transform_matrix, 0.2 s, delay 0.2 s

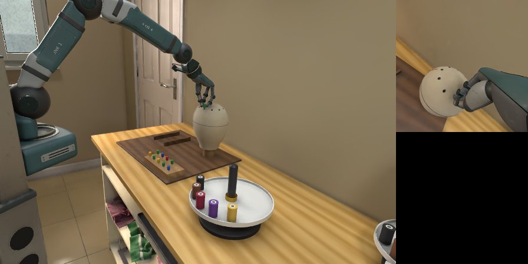R 594 -331 1066, 0 0 -100, 84 -55 0, 0, tips 15 37 124, 23 45 124, 6 57 125. Camera -417 -800 1308, 85 42 -32, 45 -89 3
matrix: 0.546 0.838 0.003 0.594 0.838 -0.546 -0.003 -0.331 -0.001 0.004 -1.000 1.066; gripper: 0.000; thumb: 0.015 0.037 0.124; index: 0.023 0.045 0.124; middle: 0.006 0.057 0.125

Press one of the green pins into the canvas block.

matrix: 0.546 0.838 -0.004 0.590 0.838 -0.546 0.002 -0.330 -0.001 -0.004 -1.000 1.075; gripper: 0.025; thumb: 0.015 0.027 0.124; index: 0.024 0.066 0.124; middle: 0.006 0.072 0.125
